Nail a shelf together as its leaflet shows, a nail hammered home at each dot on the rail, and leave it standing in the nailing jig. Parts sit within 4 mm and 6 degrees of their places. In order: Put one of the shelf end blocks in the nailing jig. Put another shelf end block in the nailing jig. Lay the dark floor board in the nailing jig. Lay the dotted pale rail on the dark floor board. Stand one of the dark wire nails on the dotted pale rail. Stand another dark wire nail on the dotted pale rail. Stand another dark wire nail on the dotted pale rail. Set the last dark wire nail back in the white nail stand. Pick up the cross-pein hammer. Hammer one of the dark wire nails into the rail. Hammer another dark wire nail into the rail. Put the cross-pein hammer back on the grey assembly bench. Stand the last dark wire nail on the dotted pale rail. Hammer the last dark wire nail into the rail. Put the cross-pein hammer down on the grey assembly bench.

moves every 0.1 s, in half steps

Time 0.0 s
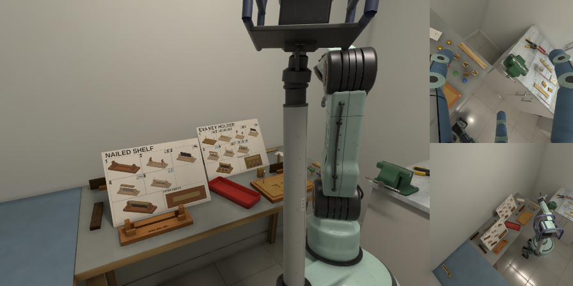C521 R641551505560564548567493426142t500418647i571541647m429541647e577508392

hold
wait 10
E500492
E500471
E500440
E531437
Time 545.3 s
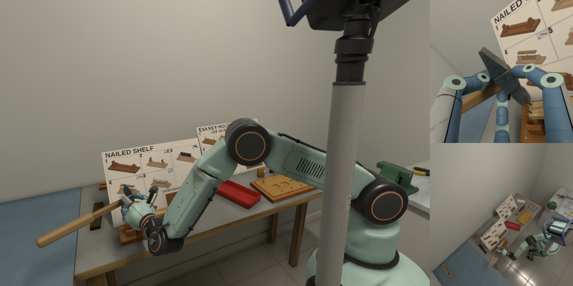C521 R423609422433496574533588534025t500482645i526511646m488509644e521544383

R505454498501504503500
R493626506490492494500
R492706510485484489500
R499544502496496498500
R505330493513512510500
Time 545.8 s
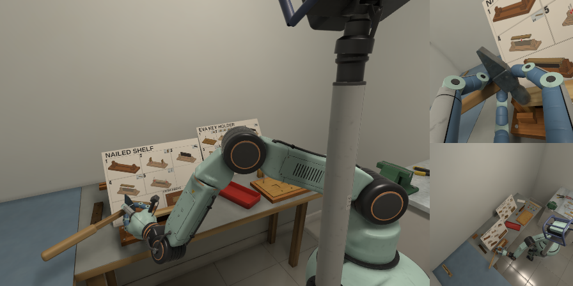C521 R423622422431501572534589531025t500482645i527510646m489509644e518551384

R508328492513512510500
R505458498503504503500
R493626506490492494500
R494706510482484490500
R501542503496496498500
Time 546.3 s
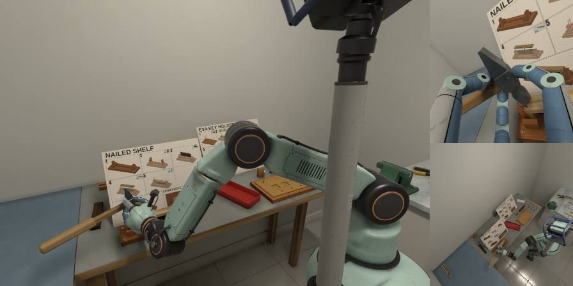C521 R423625422430502572534589530025t500482645i527510646m488509644e517553384

R504330491513512510500
R506326492513512510500
R505456498503504503500
R495624507490492494500
R494706510483484489500
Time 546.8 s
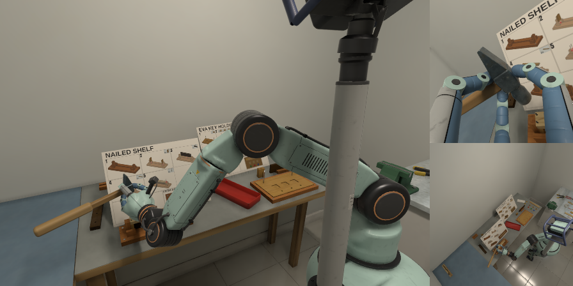C521 R424612421433498574533589532025t500482645i527510646m489509644e520546383

R498544504496496498500
R502342494511510509500
R498376504504506506500
R487516521491494496500
R483562521492492494500
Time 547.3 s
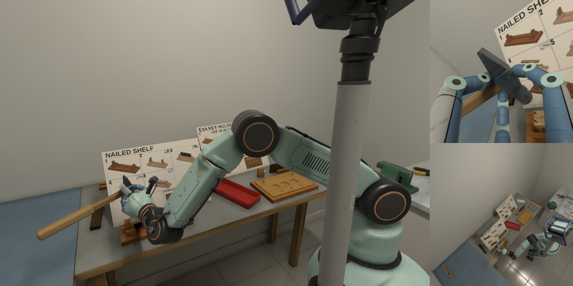C521 R423610423432501573534589531025t500483645i527510646m489510644e521544385

R492524510497496497500
R503500499
hold
hold
hold
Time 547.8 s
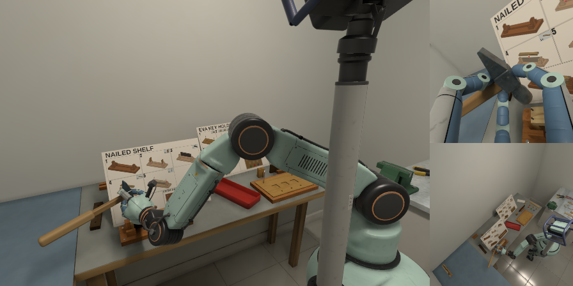C521 R421614424430503572535589530025t500483645i528510646m489510644e520545386

R499498502499500502500
hold
hold
hold
R499448508502508516500t500527483i457482471m530478471
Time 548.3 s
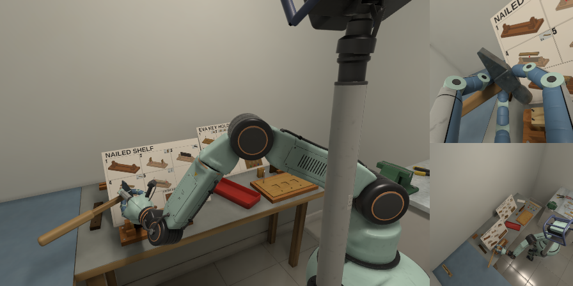C521 R421613425431501572533589530025t500483645i528510646m489510644e520545386

R498406514502514531500
R500428511501508524500
R500498504
R497630507490490494500
R496710509481484488500
